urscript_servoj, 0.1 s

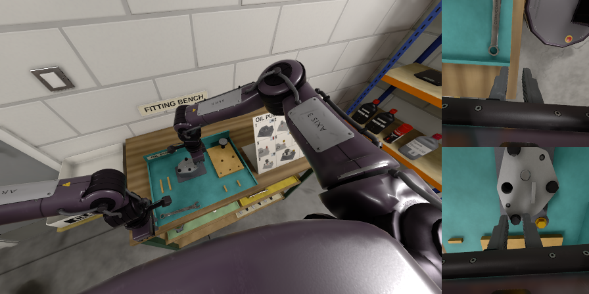R joints 97 5 -123 77 -59 14 65, 511 -20 891, 0 0 -100, 99 16 0, 20. L joints 97 49 -124 134 -65 -17 -95, 293 180 898, 0 0 -100, -100 -9 0, 20. Torso joints 787. Base. Camera 128 -20 1490, 58 -18 -79, -29 -96 0
servoj([1.6888, 0.0933, -2.1543, 1.3478, -1.0294, 0.2357, 1.1274]) # right
rq_move(208) # right
servoj([1.6890, 0.8506, -2.1719, 2.3398, -1.1341, -0.2916, -1.6521]) # left
rq_move(209) # left
set_torso([0.787])
set_base([0.000, 0.000, 0.0000])

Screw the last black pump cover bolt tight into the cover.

servoj([1.7284, 0.0663, -2.2191, 1.3580, -0.9719, 0.2820, 0.7142]) # right
servoj([1.6906, 0.8509, -2.1712, 2.3413, -1.1354, -0.2900, -1.6511]) # left
set_torso([0.786])
set_base([0.000, 0.000, -0.0004])
